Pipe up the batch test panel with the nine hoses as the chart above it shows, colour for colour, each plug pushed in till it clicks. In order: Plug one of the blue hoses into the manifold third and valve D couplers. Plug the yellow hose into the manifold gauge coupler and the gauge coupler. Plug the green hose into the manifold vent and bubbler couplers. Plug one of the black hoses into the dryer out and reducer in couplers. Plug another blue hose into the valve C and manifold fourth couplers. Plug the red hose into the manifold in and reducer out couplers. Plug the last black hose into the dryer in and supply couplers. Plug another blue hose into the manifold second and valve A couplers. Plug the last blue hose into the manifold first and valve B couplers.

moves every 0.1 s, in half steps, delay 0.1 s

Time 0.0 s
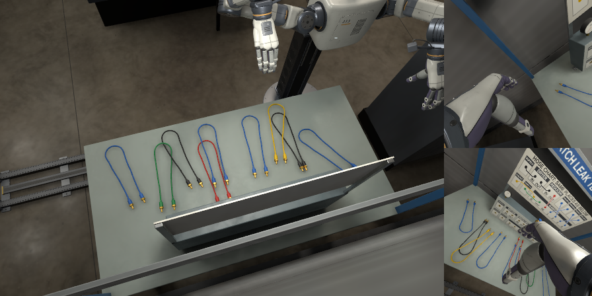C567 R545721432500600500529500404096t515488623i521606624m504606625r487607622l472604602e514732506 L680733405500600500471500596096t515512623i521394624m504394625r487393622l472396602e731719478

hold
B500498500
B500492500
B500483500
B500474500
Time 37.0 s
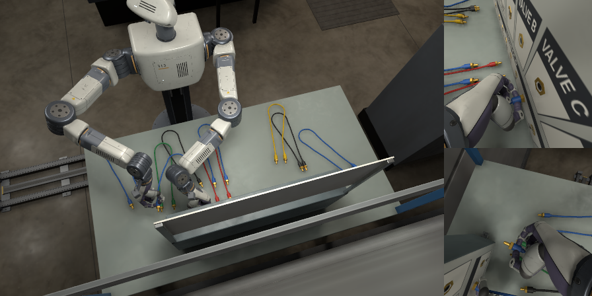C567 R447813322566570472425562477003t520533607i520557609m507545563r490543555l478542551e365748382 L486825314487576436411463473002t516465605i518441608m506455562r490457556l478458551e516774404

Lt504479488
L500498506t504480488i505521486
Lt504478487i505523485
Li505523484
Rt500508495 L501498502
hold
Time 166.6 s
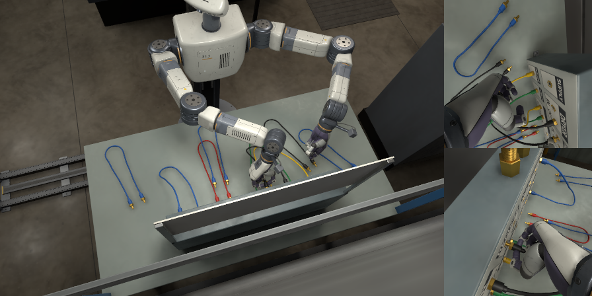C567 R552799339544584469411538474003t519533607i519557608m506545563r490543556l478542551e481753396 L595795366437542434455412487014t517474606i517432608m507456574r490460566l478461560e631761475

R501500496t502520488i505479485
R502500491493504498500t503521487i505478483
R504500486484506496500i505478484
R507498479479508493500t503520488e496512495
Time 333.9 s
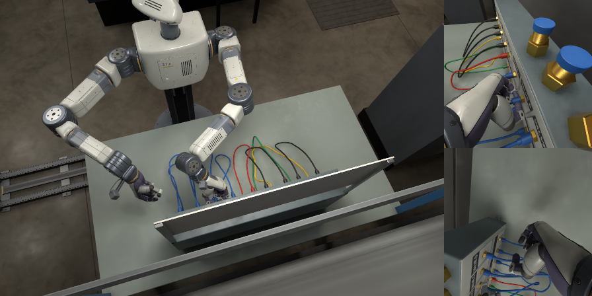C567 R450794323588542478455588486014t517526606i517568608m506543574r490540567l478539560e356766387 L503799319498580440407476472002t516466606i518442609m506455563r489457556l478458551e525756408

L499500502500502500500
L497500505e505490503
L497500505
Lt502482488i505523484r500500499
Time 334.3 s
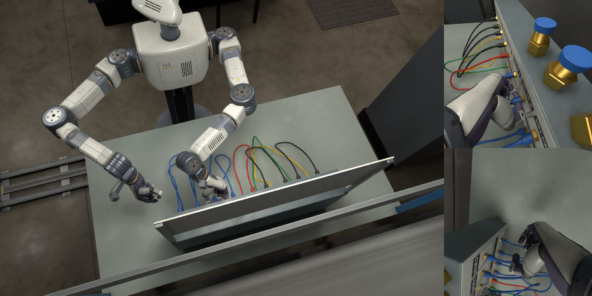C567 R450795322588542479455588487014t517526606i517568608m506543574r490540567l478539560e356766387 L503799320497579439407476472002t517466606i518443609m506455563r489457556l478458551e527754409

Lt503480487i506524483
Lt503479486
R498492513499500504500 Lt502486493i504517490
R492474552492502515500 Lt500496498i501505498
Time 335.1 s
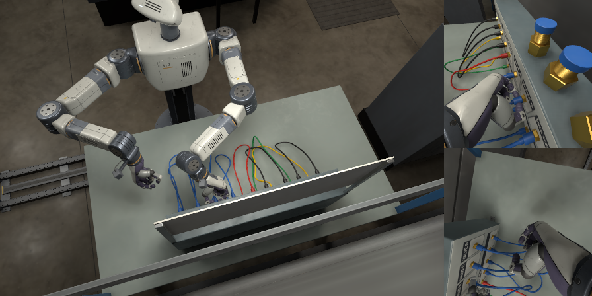C567 R448788338580553473441579480014t517526606i517568608m506543574r490540567l478539560e352760390 L503799320497580439407476473006t518469607i518440610m506455563r490457556l478458551e527754409

R488450601482502530500e509452504 L500456573t500504500m500502507r500502506l501502505
R490450603484502530500e521446500 L511454590497502503500i500497500m500502508r500501504l501502506
R490450603484504530500e530438497 L523462593496502507500t500498500i500501500m500500506r501502504
R491452598484504530500e535420507 L529468594498502509500m500500504r501502504l501501504e581460550
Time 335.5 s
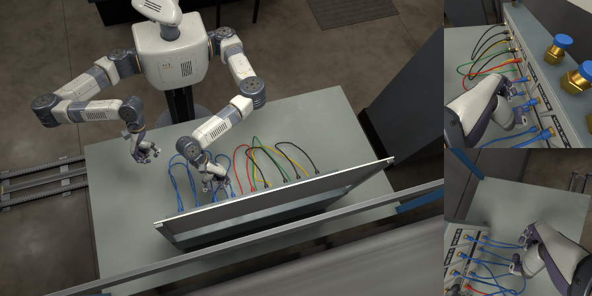C567 R444778359567564463426561471014t517526606i517568608m506543574r490540567l478539560e353750391 L503791333496579438407475474016t517475607i517431608m506457569r490459561l478460555e538748413

R491460584485502527500e532410518 L529470592498502507500e569446557
R493478548492500517500e519442515 L525470595498502507500m500500502r500500502e562442563
R496492516 L525470595498502507500m500500501r499499501e562456563
L525470593498502507500r499499501e562472563
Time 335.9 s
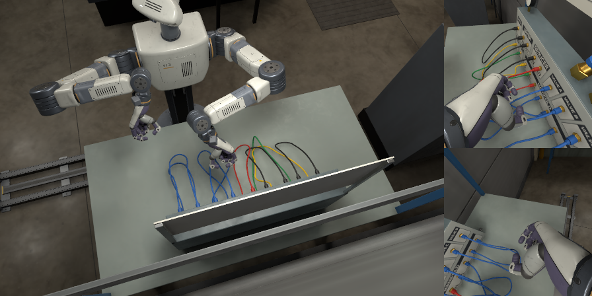C567 R442770375554570454416543467014t517526606i517568608m506543574r490540567l478539560e359735394 L509785353491576436408469476015t517474606i517432608m506457573r491461565l479461559e554738425

L527472592498502507500r500499501e559476566
L529472594498502509500e554466578
L528470596498502509500e548470580
L526468597498502507500
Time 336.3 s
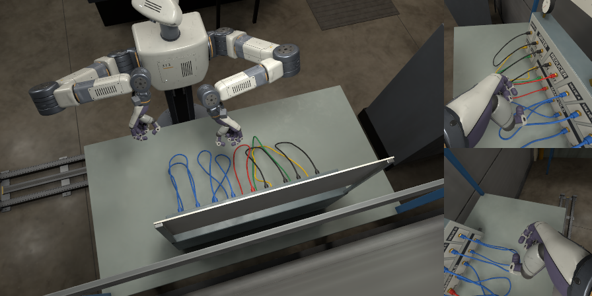C567 R442770375554571455416543467014t517526606i517568608m506543574r490540567l478539560e359734394 L514778373486574434409464479015t517474606i517432608m506457574r490460566l479461559e567731440

L525468595498502507500
L526472590498502507500
L523476579499502504500
L513486544501502502500
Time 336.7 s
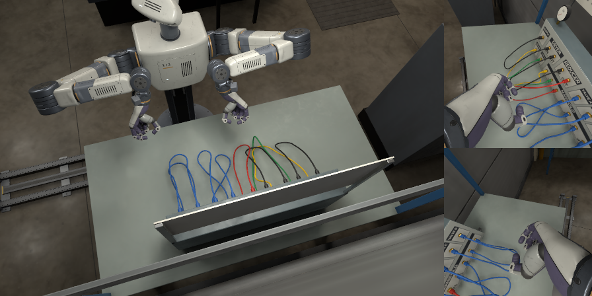C567 R442770375554571455416543467014t517526606i517568608m506543574r490540567l478539560e359734394 L519772391481572433411459481015t517474606i517432608m506457574r490460566l479461559e577730457

hold
L499500498
hold
hold
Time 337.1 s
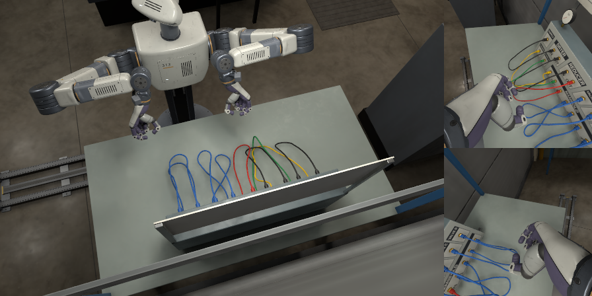C567 R442770375554571455416543467014t517526606i517568608m506543574r490540567l478539560e359734394 L521770399479571433411457482015t517474606i517432608m506457574r490460566l479461559e580731461

hold
R501500502
hold
hold
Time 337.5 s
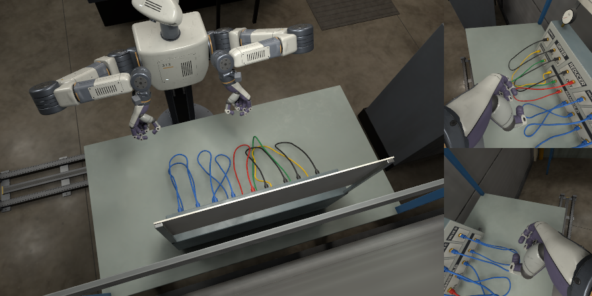C567 R442770376554571455416543467014t517526606i517568608m506543574r490540567l478539560e359734394 L521770399479571433411457482015t517474606i517432608m506457574r490460566l479461559e580731461

hold
hold
hold
hold
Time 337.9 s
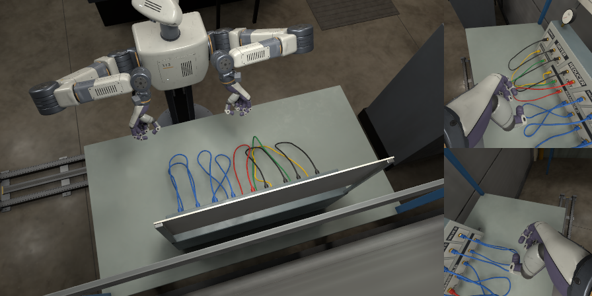C567 R442770375554571455416543467014t517526606i517568608m506543574r490540567l478539560e359734394 L521770399479571433411458482015t517474606i517432608m506457574r490460566l479461559e580731461

hold
hold
hold
hold
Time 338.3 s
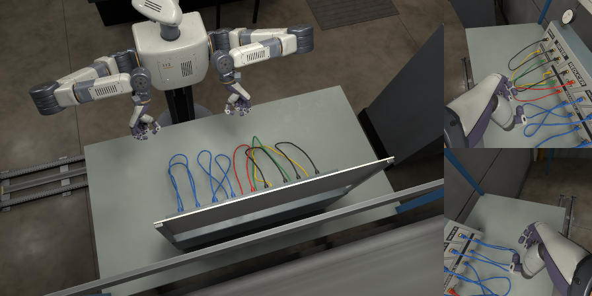C567 R442770375554571455416543467014t517526606i517568608m506543574r490540567l478539560e359734394 L521770399479571433411458482015t517474606i517432608m506457574r490460566l479461559e580731461

done
